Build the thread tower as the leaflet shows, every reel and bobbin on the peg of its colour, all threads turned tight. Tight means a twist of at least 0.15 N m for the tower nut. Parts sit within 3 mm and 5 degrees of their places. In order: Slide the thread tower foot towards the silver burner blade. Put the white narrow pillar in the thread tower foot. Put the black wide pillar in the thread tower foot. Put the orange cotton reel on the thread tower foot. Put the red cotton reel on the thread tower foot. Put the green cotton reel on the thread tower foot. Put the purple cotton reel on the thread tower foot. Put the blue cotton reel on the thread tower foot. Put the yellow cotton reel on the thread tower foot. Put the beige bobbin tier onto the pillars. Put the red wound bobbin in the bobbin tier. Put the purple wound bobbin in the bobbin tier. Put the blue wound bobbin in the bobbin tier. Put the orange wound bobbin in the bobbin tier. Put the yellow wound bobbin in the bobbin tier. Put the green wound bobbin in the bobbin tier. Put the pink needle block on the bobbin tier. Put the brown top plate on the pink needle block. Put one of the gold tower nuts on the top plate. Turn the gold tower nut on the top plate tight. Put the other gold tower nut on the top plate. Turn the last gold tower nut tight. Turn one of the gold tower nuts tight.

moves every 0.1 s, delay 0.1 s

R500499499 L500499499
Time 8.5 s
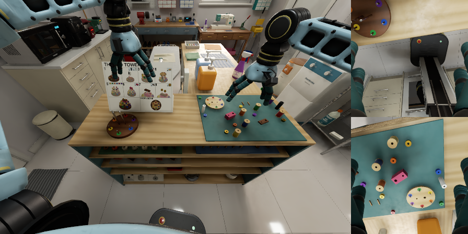C547 R567570343500600500401500517112t519434631i519566631m481566631r481434631e600527274 L461552353500600500599500483112t519566631i519434631m481434631r481566631e414512293 E510547

R500497499 L500498499
R500493498e499494501 L500493498e502494502
R500485498e499486501 L500485498e501486501
R500477498e499478501 L500476498e502478501
R500469498e498474502 L500469498e503474501
R500468498e497472502 L500468498e503473501
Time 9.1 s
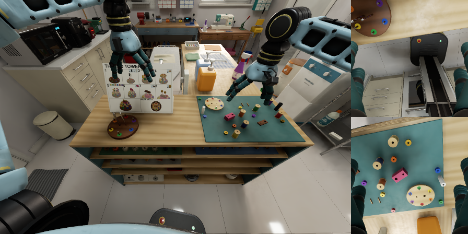C547 R567570342500600500401500517112t519434631i519566631m481566631r481434631e600527274 L461552353500600500599500483112t519566631i519434631m481434631r481566631e414511293 E510547

R500470499e498473502 L500470499e503473502
R500471499e498473502 L500471499e502473502
R500471499e498473502 L500472499e502472502
R500472499e499472502 L500472499e502472501
R500471498e498472501 L499471498e502472501
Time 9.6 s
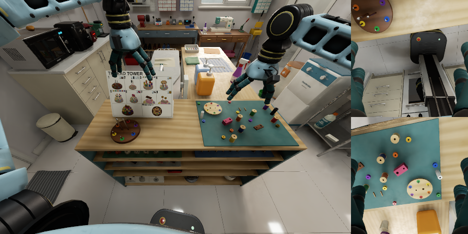C547 R567568342500600500401500517112t519434631i519566631m481566631r481434631e600527274 L461550353500600500599500483112t519566631i519434631m481434631r481566631e414511293 E510547

R499472498e498473501 L499472498e502473501
R499472498e498474502 L500472498e502474501
R500474499e499475502 L500474498e502474502
R500474499e499474502 L500473499e502474502
R500476499e499474501 L500475499e501474502
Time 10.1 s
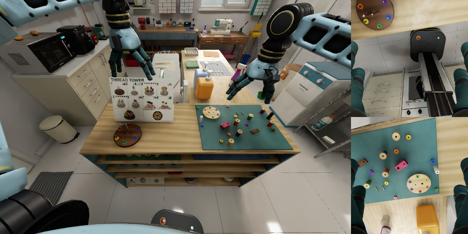C547 R567568342500600500401500517112t519434631i519566631m481566631r481434631e600527274 L461550353500600500599500483112t519566631i519434631m481434631r481566631e414511293 E510547

R500480498e500476501 L500480499e500476502
R500487498 L500488498
hold
hold
hold
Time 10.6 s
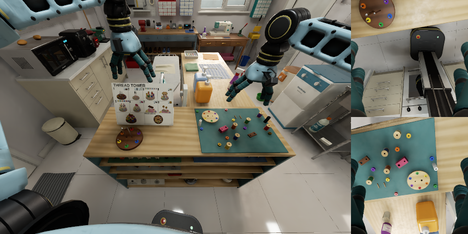C547 R567570342500600500401500517112t519434631i519566631m481566631r481434631e600527274 L461552353500600500599500483112t519566631i519434631m481434631r481566631e414511293 E510547

hold
B503501508
B510503523
B519505542
B525506555
